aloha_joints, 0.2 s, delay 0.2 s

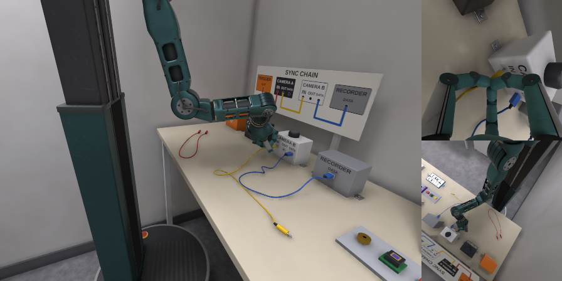R joints 8 7 92 37 -98 28, 515 45 45, 61 18 -77, 62 -71 33, 2, tips 0 -10 137, 5 3 134, -10 6 137. Torso joints 740. Base. Camera 129 -652 377, 16 91 -38, 99 -16 4
[0.136, 0.124, 1.602, 0.647, -1.707, 0.494, 0.01, 0.000, -0.010, 0.137, 0.005, 0.003, 0.134, -0.010, 0.006, 0.137, 0.740, 0.000, 0.000, 0.000]

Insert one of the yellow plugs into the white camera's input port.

[0.125, 0.149, 1.567, 0.646, -1.693, 0.497, 0.00, 0.000, -0.005, 0.134, 0.003, 0.002, 0.133, -0.004, 0.002, 0.133, 0.740, 0.000, 0.000, 0.000]
